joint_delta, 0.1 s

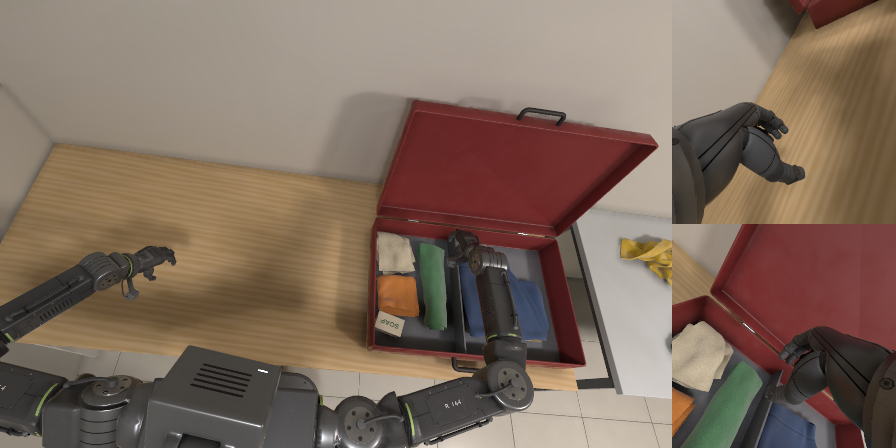R joints 78 78 -87 77 91 -39 -2, 559 -531 1018, 8 0 -100, 100 0 8, 42, tips 13 13 104, 18 67 105, 4 68 105, -11 68 102, -23 69 92. L joints 34 88 -56 122 76 -36 1, 419 312 958, 0 0 -100, -82 57 0, 50, tips 12 -8 105, 18 -70 105, 3 -70 105, -11 -71 102, -23 -73 92. Torso joints 787. Base. Camera 112 -88 1965, 45 -7 -89, 7 -99 12

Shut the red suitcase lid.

R516576524593483512527501t500499500i500499500m500498500r500498500l500498500 L501498500499500498500499t500500500i500500500m500500500r500500500l500501500 B500500500
